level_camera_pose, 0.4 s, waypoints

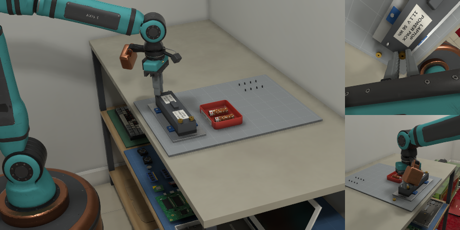R -104 825 1773, 0 100 0, -35 0 -94, 14. Camera 898, -3 46 89, 100 7 0
R474706693500600500465500406014

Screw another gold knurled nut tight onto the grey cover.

R474706693500600500404500471000
